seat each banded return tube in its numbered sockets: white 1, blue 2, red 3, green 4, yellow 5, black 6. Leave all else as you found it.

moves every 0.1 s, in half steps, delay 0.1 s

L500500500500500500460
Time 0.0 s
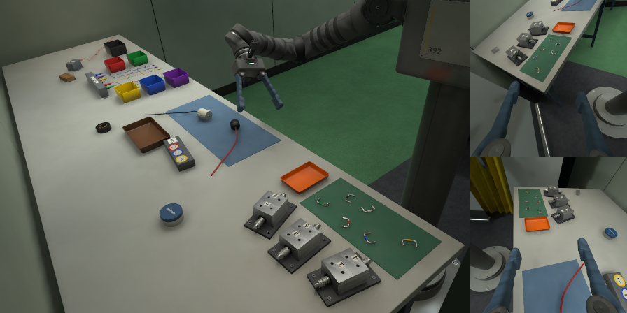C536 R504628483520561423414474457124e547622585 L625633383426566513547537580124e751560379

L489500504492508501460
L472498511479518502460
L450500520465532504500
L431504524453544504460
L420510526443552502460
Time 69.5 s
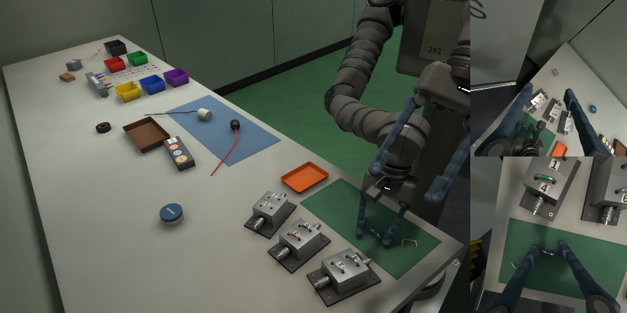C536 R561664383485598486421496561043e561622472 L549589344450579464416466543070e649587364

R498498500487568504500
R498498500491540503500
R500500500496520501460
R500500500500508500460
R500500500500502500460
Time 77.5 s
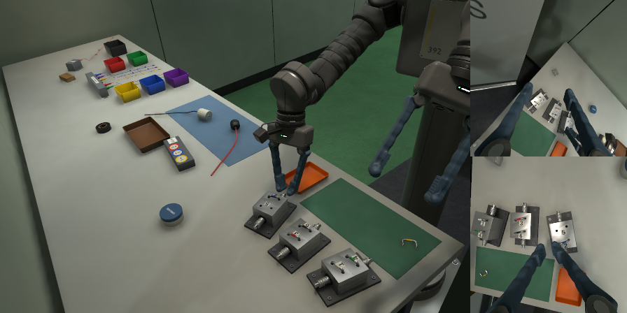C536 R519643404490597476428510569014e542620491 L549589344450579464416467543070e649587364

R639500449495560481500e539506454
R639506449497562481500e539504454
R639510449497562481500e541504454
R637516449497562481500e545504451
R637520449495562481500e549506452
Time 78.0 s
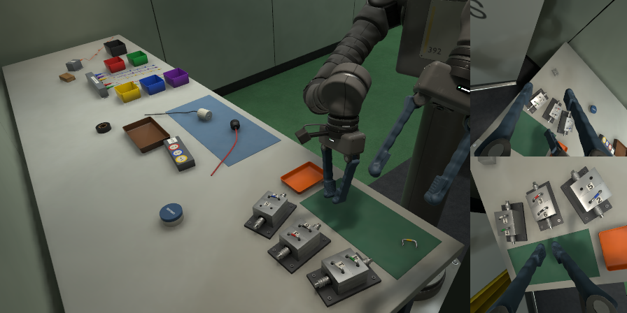C536 R543644395492597477460517590014e548621483 L549589344450579464416467543070e649587364

R637524451495562483500e555508451
R637530451495562483500e561510452
R634534453497560483500e568512451
R626538455497558483500e571514456
R613540459497552485500
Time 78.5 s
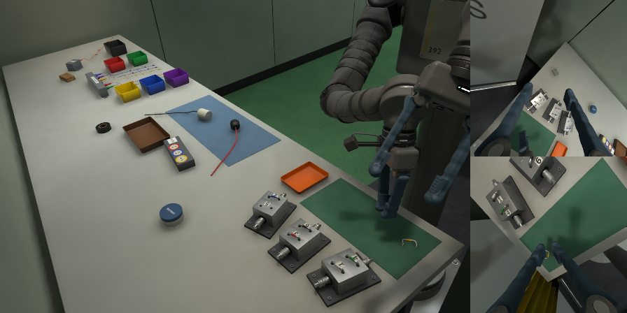C536 R569649385493597478501522598014e559622474 L549589344450579464416467543070e649587364

R593538466496544487500
R572534474498534489500
R546524484499522494500
hold
hold
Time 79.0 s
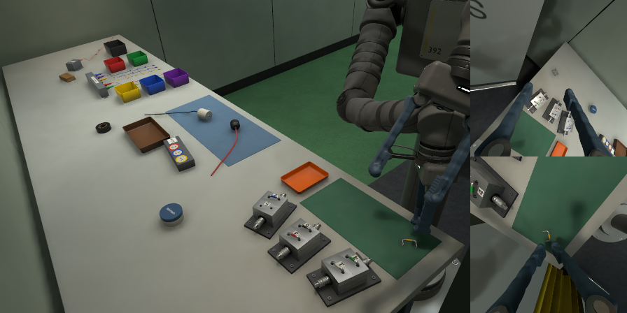C536 R585656379495598479528522594014e570625468 L549589344450579464416467543070e649587364

hold
hold
R481524505515500497500e485476491
R464546508527502495500e485460481
R460554507527502495500
R475546504
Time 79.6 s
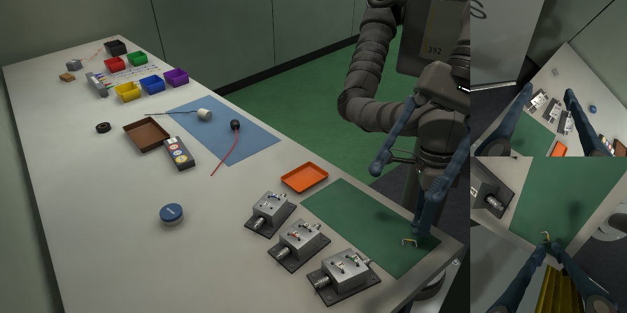C536 R584659380495599484529516594014e569622467 L549589344450579464416466543070e649587364

R489530502
R494520499
R497512493
R496506489
R495504485504500499500
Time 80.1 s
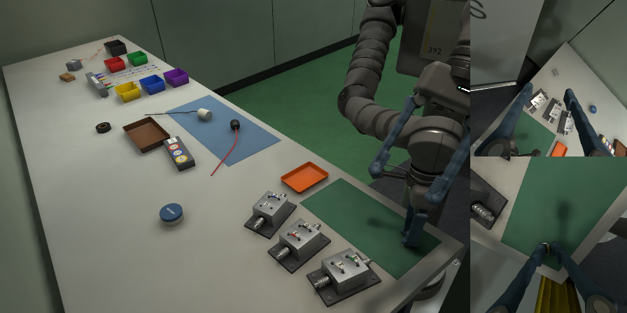C536 R580665380497600492530509595014e569620465 L549589344450579464416467543070e649587364

R495506485509500497500
R495506485513500496500
R496504487515500495496
R496502489
R496500487
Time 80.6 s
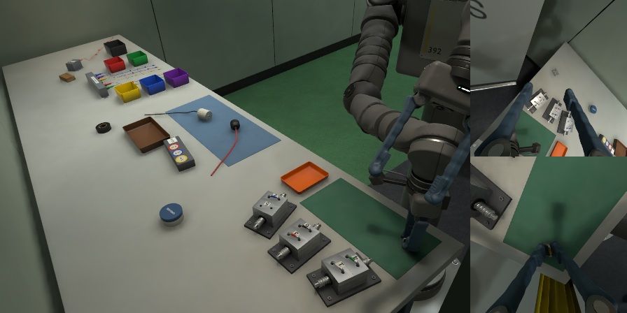C536 R579666377499600498530502595014e573613459 L549589344450579464416467543070e649587364

R498498489502500500500
R497496491
R499496494
hold
hold
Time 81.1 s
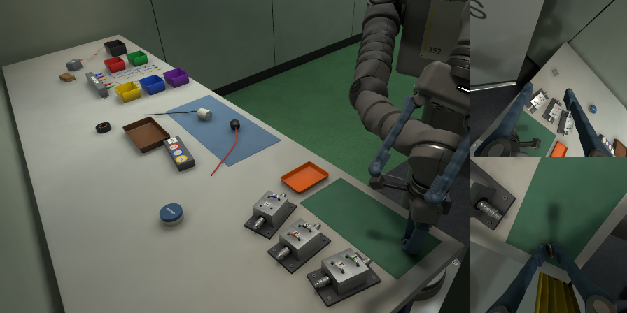C536 R579665375500600500530500595010e575611458 L549589344450579464416467543070e649587364

R500500498500500500490
R500500500
hold
hold
hold
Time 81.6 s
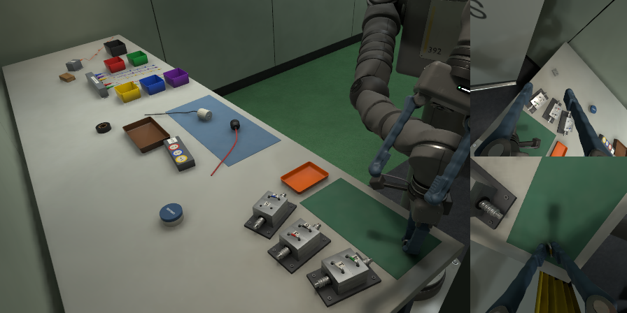C536 R579665375500600500530500595010e575611457 L549589344450579464416466543070e649587364

hold
hold
hold
R500500500500500500537
hold
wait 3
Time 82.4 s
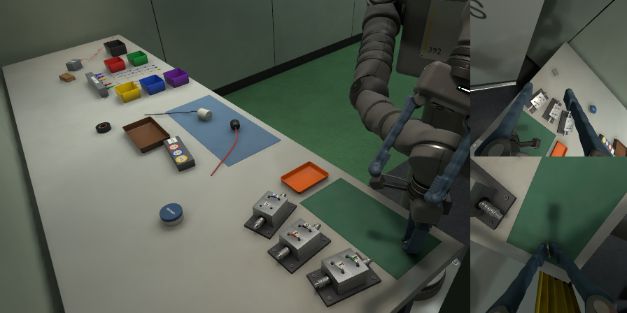C536 R579665375500600500530500595018e575611457 L549589344450579464416466543070e649587364

hold
R498500498497478504500
R498498498494438511500
R497496495491398517500
R497496495490374521500
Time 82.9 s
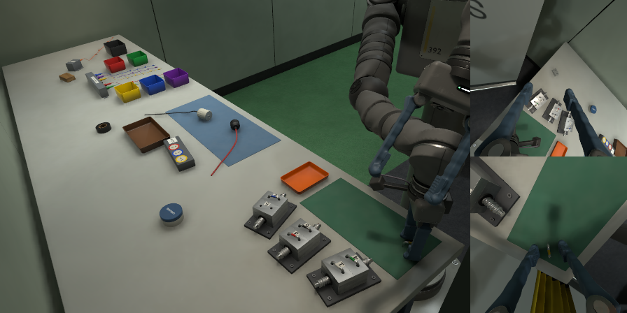C536 R579665375497600498513502599043e574612459 L549589344450579464416466543070e649587364

R497496493490362523500
R499496494488358524500
R499496494488362522500
R501496496490374521500
R501496496491394517500
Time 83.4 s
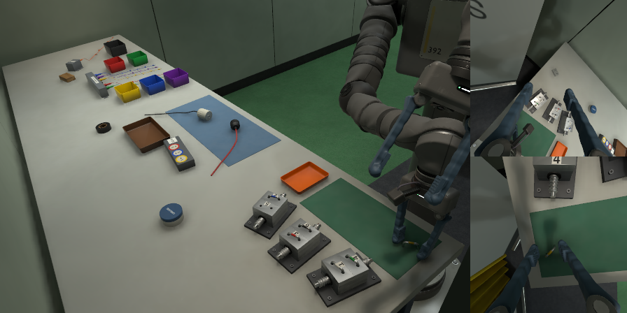C536 R578664374490598485436505577043e569617464 L549589344450579464416466543070e649587364

R501496496494418513500
R500498498494444509500
R500498498497468506500
R500500500500484502460
R500500500500494500460
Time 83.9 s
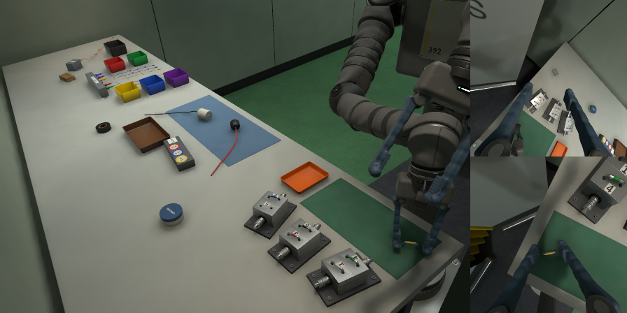C536 R578664373492597475405500532043e564619468 L549589344450579464416466543070e649587364

R500500500500498500460
hold
hold
R500500500500500500467
hold
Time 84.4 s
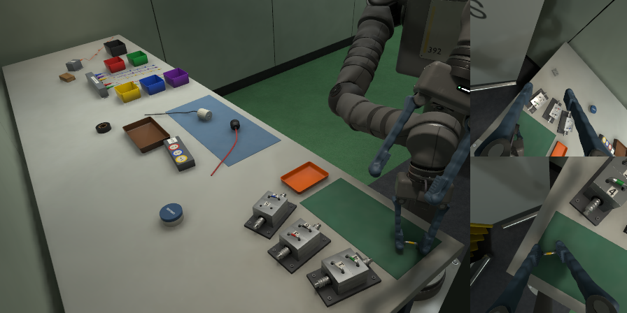C536 R578663373492597475404500530031e563619468 L549589344450579464416466543070e649587364

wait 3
R491482505500502500500
R480464509
R458444519500504500500
R436436531
R411436543500504500500
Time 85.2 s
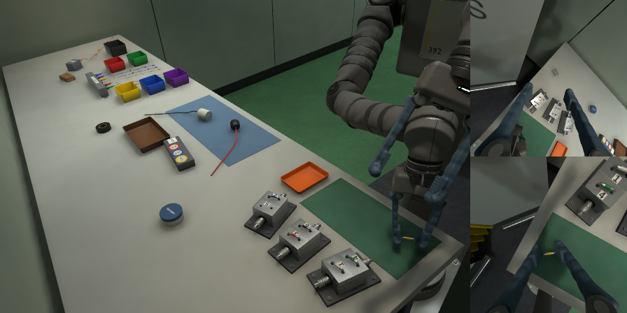C536 R576659374492596475405500531031e561617469 L549589344450579464416466543070e649587364

R391440554502506500500
R376450559502506500500e431482555
R369460564502506500500e433486559
R365470565500506500500e436492564
R362476567500506500500e439492566
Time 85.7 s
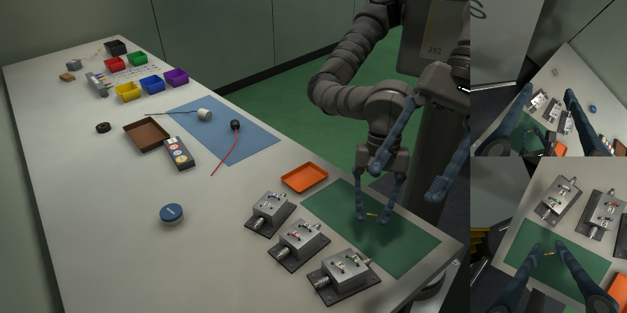C536 R555648384491596475406500534031e548614478 L549589344450579464416466543070e649587364

R362484569500506500500
R362490569502506500500
R362496569502506500500
R362498567500506500500
R369502564500506502500
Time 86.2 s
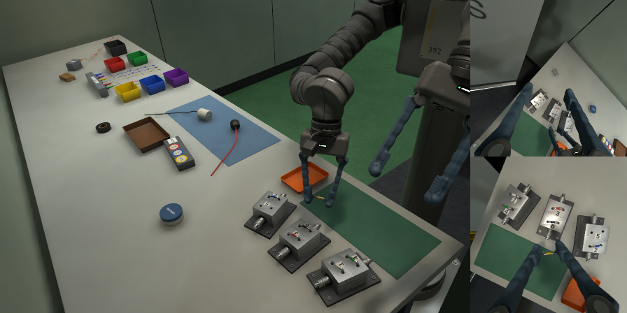C536 R529645397490597476407500537031e537612491 L549589344450579464416466543070e649587364

R380506558500506502500
R402508550
R422508539500504502500
R451506526
hold
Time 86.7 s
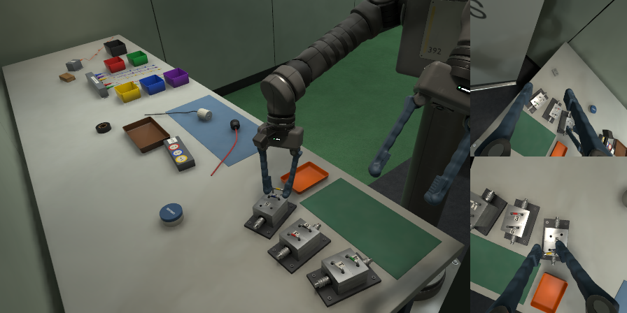C536 R506646408489597476409500540031e532611500 L549589344450579464416466543070e649587364

hold
hold
hold
hold
R491504482
R484508467500498498500
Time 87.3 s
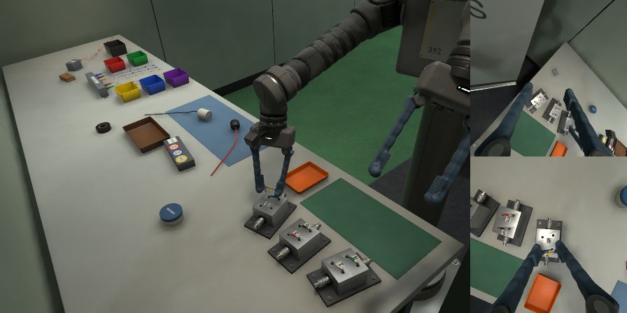C536 R503646409489596476409499541031e531611501 L549589344450579464416466543070e649587364

R479514458
R483518458
R489518470
R493516481
R498516489
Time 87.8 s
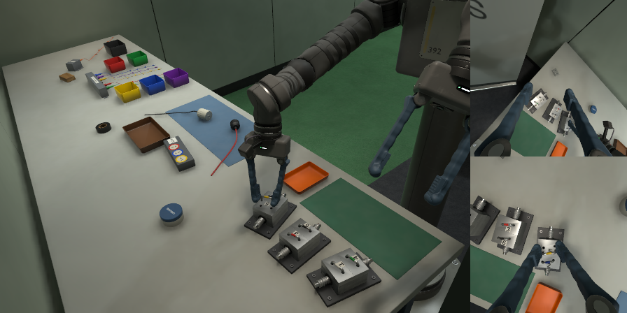C536 R500649403490597476408501540031e534608494 L549589344450579464416467543070e649587364

R499514496
R498512500
hold
R496504501
hold
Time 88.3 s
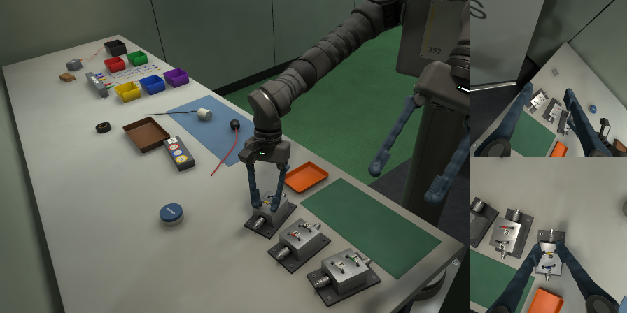C536 R500651401490597476408500540031e534609493 L549589344450579464416466543070e649587364

R498506502
R500504500
hold
hold
hold
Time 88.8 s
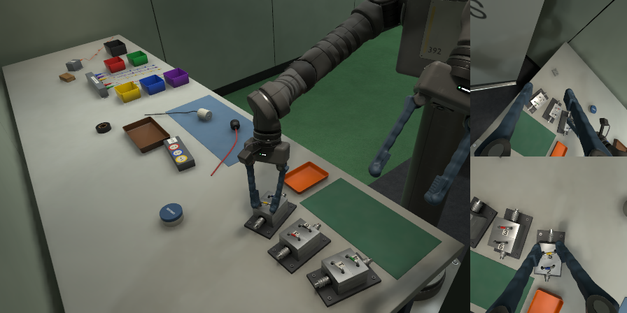C536 R499652402490597476408500540031e534609493 L549589344450579464416466543070e649587364

hold
R500502500500500500511
hold
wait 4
R500498498
R494480501
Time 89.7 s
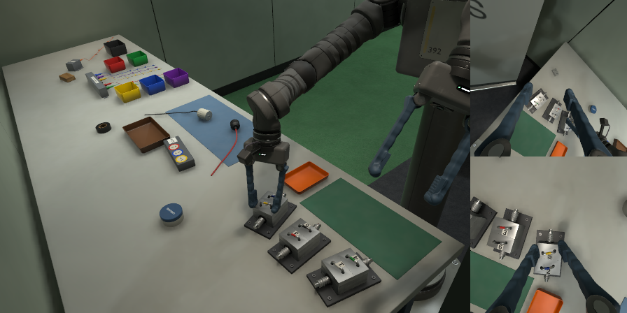C536 R499652402490597476409500540042e534609493 L549589344450579464416466543070e649587364

R485464503
R468462511
R457476515
R463492512
R477502506
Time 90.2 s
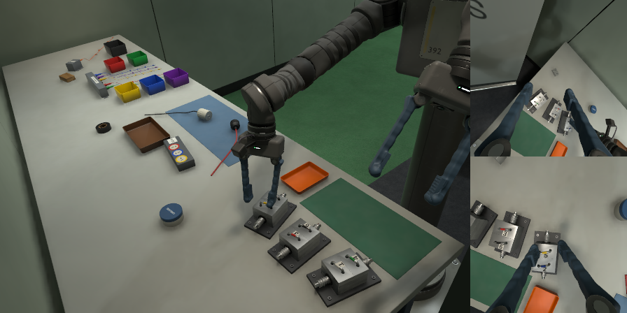C536 R496647403490597476409500540042e533606493 L549589344450579464416466543070e649587364

R490510500
R496514499
R500514502
R503512507
R501514504
